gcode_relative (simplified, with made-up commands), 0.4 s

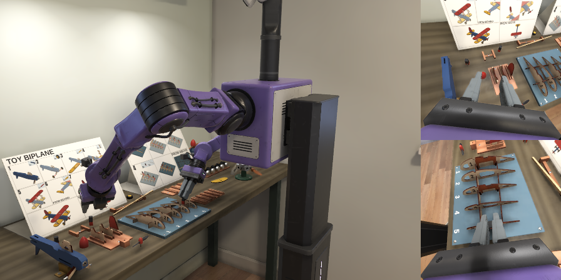R 415 -24 59, 1 67 -74, 100 -1 0, 13. L 427 417 159, 64 -30 -71, -43 -91 0, 40. Base. Camera -497 1136 628, 55 -81 -22, -83 -56 1

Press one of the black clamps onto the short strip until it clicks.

T1 G91 G1 X0.0 Y0.0 Z-5.0 A0.0 B0.0 C0.0 S0.0
